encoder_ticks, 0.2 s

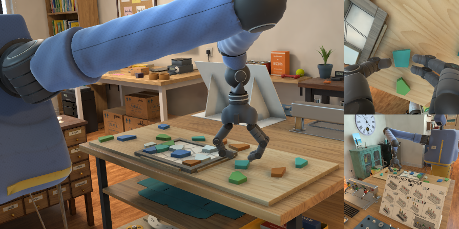R joints 118 57 -124 121 -75 6 -153, 633 -372 883, 1 -2 -100, 56 -83 2, 45, tips 0 -35 159, 15 33 160, -15 33 160. Torso joints 616. Camera -273 -1322 1341, 55 80 -23, 81 -58 -6
3386,2695,639,3428,1199,2119,304,45,0,-35,159,15,33,160,-15,33,160,616

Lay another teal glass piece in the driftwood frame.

3383,2694,639,3428,1200,2116,305,46,0,-35,159,15,33,160,-15,33,160,616
